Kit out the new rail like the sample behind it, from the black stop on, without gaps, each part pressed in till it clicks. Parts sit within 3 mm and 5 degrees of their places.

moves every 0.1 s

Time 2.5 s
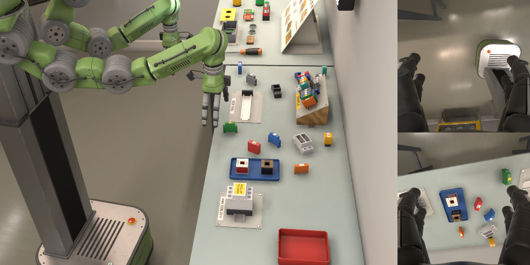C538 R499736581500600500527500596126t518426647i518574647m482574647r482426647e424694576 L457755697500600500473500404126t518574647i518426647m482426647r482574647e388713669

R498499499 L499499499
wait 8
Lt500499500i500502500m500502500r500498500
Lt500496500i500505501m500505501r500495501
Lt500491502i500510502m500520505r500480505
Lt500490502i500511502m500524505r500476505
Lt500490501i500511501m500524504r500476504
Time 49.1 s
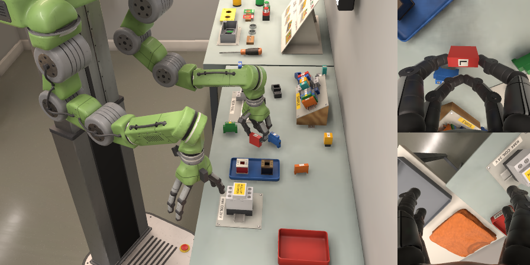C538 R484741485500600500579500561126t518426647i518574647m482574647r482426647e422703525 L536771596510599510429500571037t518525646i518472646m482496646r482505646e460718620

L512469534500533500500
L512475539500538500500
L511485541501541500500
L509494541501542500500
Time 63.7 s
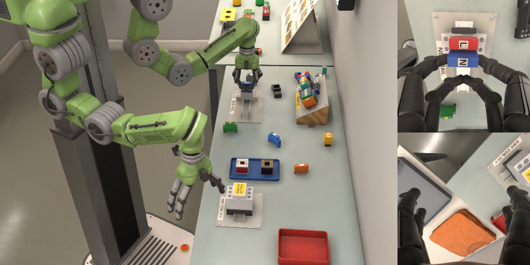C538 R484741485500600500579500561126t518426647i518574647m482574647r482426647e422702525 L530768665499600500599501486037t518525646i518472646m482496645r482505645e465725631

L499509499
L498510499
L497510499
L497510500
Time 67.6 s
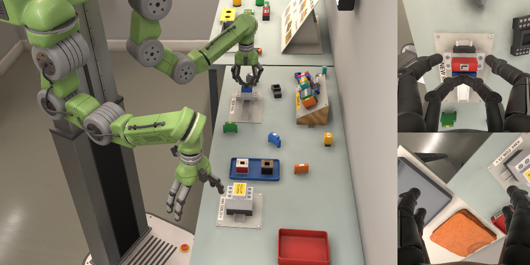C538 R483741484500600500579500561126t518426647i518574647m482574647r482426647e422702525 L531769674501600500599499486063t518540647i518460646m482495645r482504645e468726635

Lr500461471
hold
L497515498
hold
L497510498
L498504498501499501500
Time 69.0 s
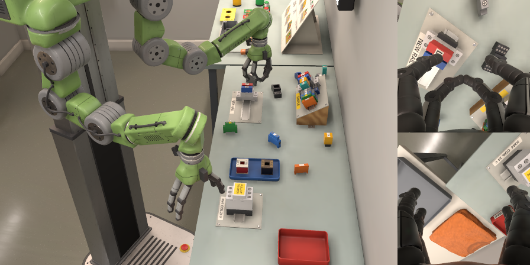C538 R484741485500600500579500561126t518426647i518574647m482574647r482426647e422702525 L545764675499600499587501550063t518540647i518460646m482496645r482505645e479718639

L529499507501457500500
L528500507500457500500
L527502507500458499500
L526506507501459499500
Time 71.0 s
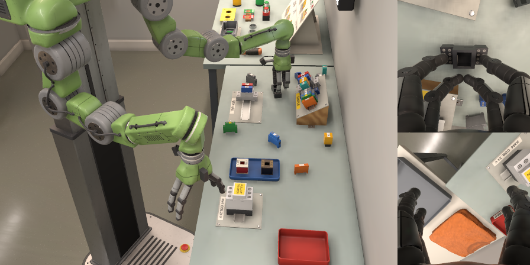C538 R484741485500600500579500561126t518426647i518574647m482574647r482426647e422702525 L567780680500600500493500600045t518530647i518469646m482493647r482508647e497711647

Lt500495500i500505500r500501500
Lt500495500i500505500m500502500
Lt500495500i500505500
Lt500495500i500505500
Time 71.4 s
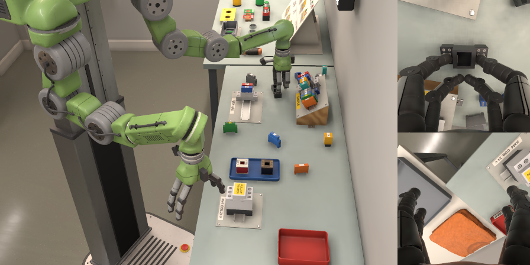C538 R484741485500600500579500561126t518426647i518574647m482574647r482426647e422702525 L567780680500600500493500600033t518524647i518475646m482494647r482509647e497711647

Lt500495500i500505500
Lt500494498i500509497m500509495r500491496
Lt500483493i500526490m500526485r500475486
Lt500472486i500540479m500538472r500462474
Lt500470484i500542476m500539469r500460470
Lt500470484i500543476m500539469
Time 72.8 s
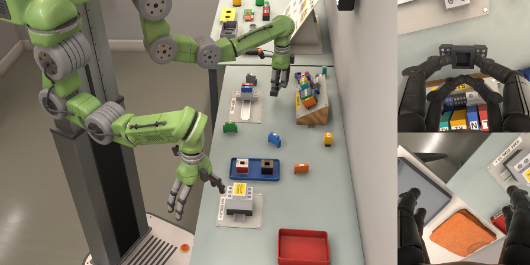C538 R484741485500600500579500561126t518426647i518574647m482574647r482426647e422702525 L563767662501600500542499591027t518520646i518477646m482497645r482506645e490713637

L474496468500543501500
L468499477499543501500
L463500485499542501500
L458500493500543501500
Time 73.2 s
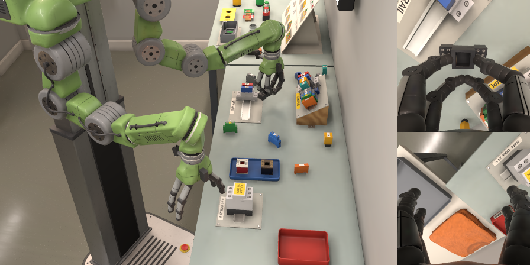C538 R484741485500600500579500561126t518426647i518574647m482574647r482426647e422702525 L551766652500600500587500550027t518520646i518477646m482497645r482506645e478718632

L454501500500542500500
L456505506499537500500
L461510509500530501500
L472511508500521501500
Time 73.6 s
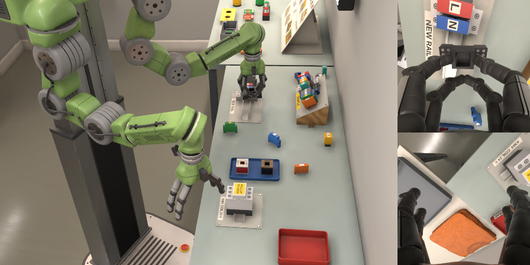C538 R484741485500600500579500561126t518426647i518574647m482574647r482426647e422702525 L534768654501600500600499499027t518520646i518477646m482497645r482506645e462723628

L483509506500512501500
L492505503500506501500
L496502502
hold
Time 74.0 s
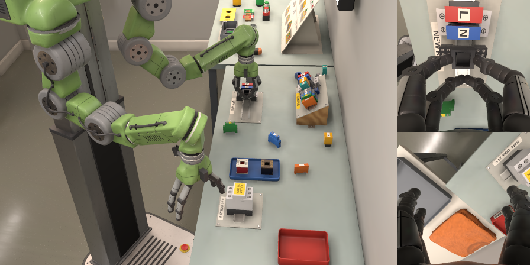C538 R484741485500600500579500561126t518426647i518574647m482574647r482426647e422702525 L529771655500600500599500487027t518520646i518477646m482497645r482506645e459725627

L498500500500500500500
hold
hold
L500502503
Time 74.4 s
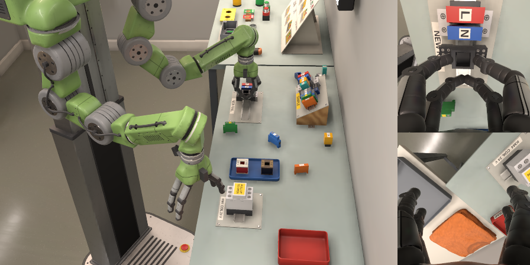C538 R484741485500600500579500561126t518426647i518574647m482574647r482426647e422702525 L529771655500600500599500487027t518520646i518477646m482497645r482506645e459725627

L500506505
L500509506
L500510506
L500509504
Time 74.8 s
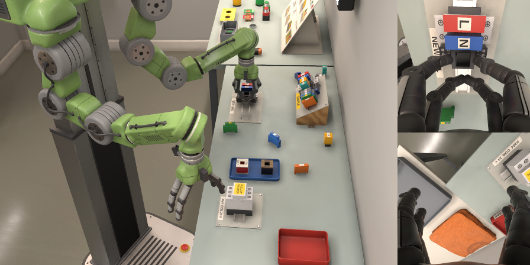C538 R484741485500600500579500561126t518426647i518574647m482574647r482426647e422702525 L530775658500600500599500487027t518520646i518477646m482497645r482506645e460726628

L499508502
L499508501
L498508500500500499500
L497510499
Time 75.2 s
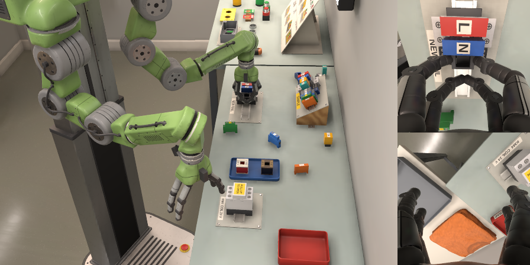C538 R484741485500600500579500561126t518426647i518574647m482574647r482426647e422702525 L530778658501600501599499487027t518520645i518477646m482497645r482506645e459727628

L496513499
L496516499
L496517499
L496515499i500542478
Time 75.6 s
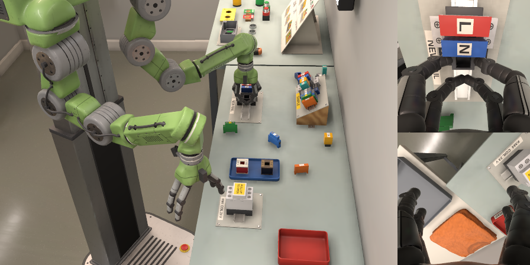C538 R483741484500600500579500561126t518426647i518574647m482574647r482426647e422702525 L529780658502600502599498487027t518521645i518478645m482497645r482506645e459728627

L496514499
L497510499
L498505500
L499501500
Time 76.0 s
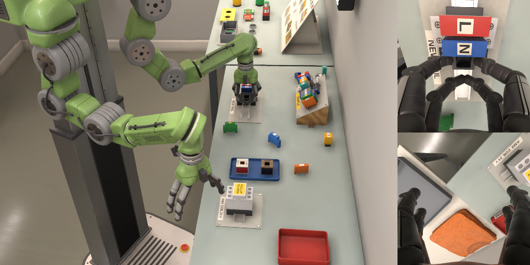C538 R484741485500600500579500561126t518426647i518574647m482574647r482426647e422703525 L529779658501600502599499486027t518521645i518478645m482497645r482506645e459728627

L499497500
L499497500
L499497501
hold
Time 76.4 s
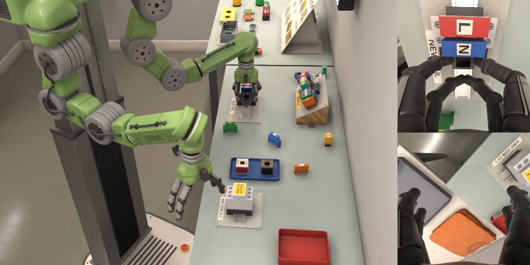C538 R484741485500600500579500561126t518426647i518574647m482574647r482426647e422702525 L530779658500600500599500487027t518521645i518478646m482497645r482506645e459727628

hold
Lt500489495i500522491
L499498500t500519499i500489500
hold
Lt500520499i500489500
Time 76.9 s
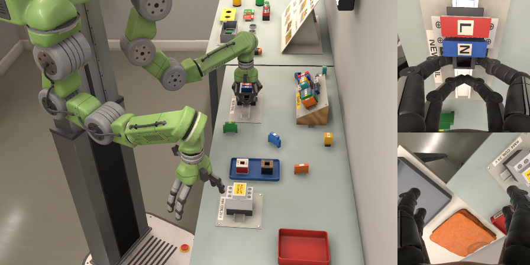C538 R484741485500600500579500561126t518426647i518574647m482574647r482426647e422702525 L529778658500600500599500487044t518533644i518473645m482497645r482506645e459727628

Lt500507501i500487500
Lt500498502i500495501
Lt500494502i500498501
Lt500494501i500502501
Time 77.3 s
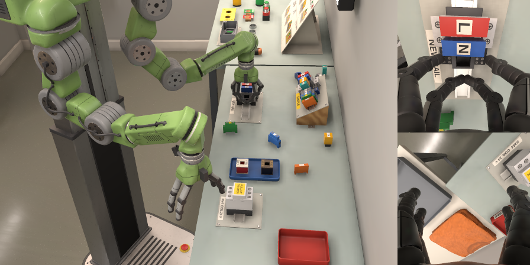C538 R484741485500600500579500561126t518426647i518574647m482574647r482426647e422702525 L530779658500600500599500487058t518537646i518463646m482497645r482506645e459727628

hold
hold
hold
L500494499500499500500
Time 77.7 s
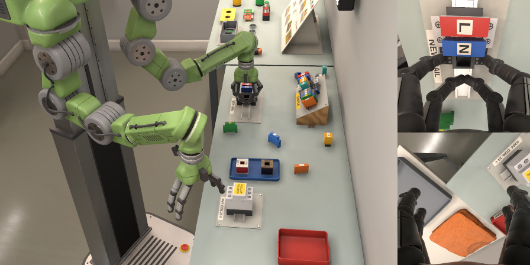C538 R484741485500600500579500561126t518426647i518574647m482574647r482426647e422702525 L530778658500600500599500487053t518534646i518465647m482497645r482506645e459727628

L501488497500497500500
L505481491500491500500
L510479484500484500500
L517484475500475500500
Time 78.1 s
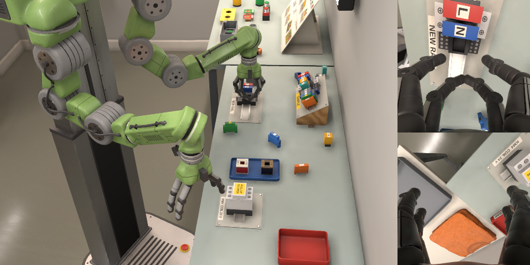C538 R484741485500600500579500561126t518426647i518574647m482574647r482426647e422702525 L533771653500600501600500504053t518534646i518465647m482497645r482506645e461724628

L523492469499467500500
L528497465499461500500
L530498465500458500500
L531499466500457500500
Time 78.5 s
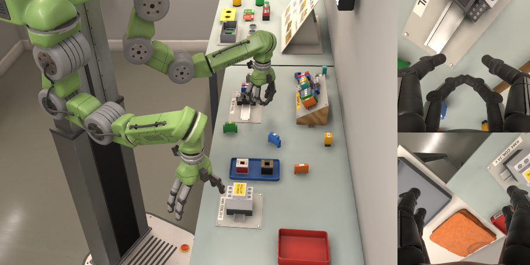C538 R484741485500600500579500561126t518426647i518574647m482574647r482426647e422702525 L545770639500600501582500557053t518534646i518465647m482497645r482506645e468720627

L530499467499457499500
L530499469499457499500
L531499471500457499500e529492494
L532499472500457499500
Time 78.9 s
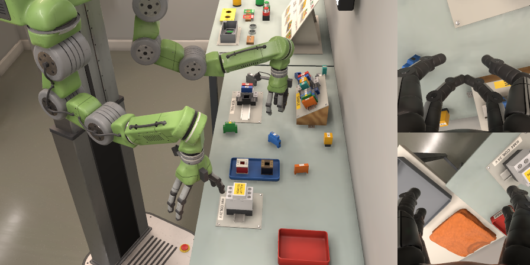C538 R484741485500600500579500561126t518426647i518574647m482574647r482426647e422702525 L558770626500600501534500594053t518534646i518465647m482497645r482506645e480715625

L531499473499457499500
L531498474499457499500
L531499475500457499500
L531498476500458499500
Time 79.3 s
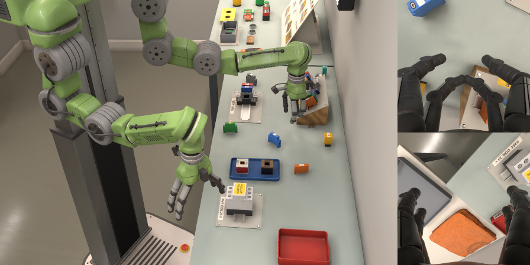C538 R484741485500600500579500561126t518426647i518574647m482574647r482426647e422703525 L572770615500600501473499596053t518534646i518465647m482497645r482506645e493709621

L531499477499458499500
L531499478499457499500
L532498478500457499500
L532498478500458499500
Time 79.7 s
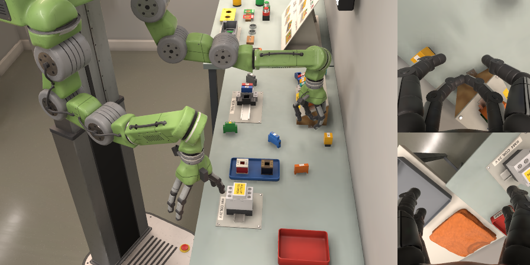C538 R484741485500600500579500561126t518426647i518574647m482574647r482426647e422703525 L586770605499600500423499563053t518534646i518465647m482497645r482506645e508700617

L530498479500459499500
L527499481500463499500
L523499485500469499500
L516501490499479499500
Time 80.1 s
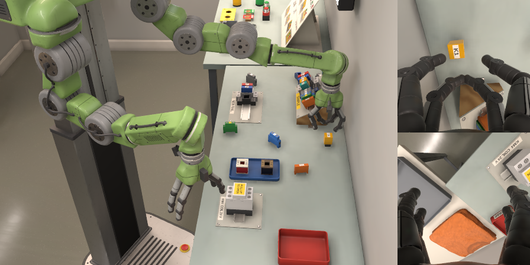C538 R484741485500600500579500561126t518426647i518574647m482574647r482426647e422703525 L597770597499600500402499519053t518534646i518465647m482497645r482506645e522689611

L509502494499487499500
L503501498500494499500
hold
hold
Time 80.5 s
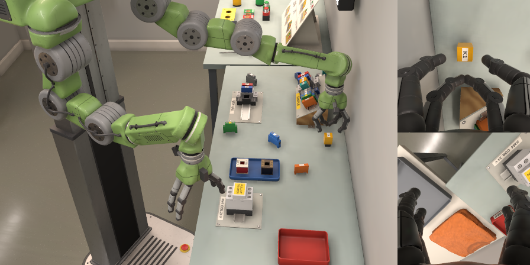C538 R484741485500600500579500561126t518426647i518574647m482574647r482426647e422703525 L599771596500600500401500511053t518534646i518465647m482497645r482506645e526685610

hold
hold
hold
L497499500
hold
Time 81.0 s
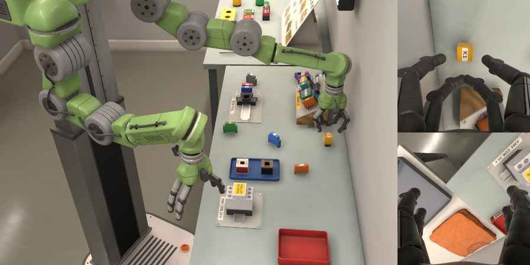C538 R484741485500600500579500561126t518426647i518574647m482574647r482426647e422703525 L599771596500600500401500511053t518534646i518465647m482497645r482506645e526686610

hold
hold
L497502501t500496500i500505500m500498501r500498501
L497507501m500497501r500499501e498507500
L497512501t500496500i500505500r500499501
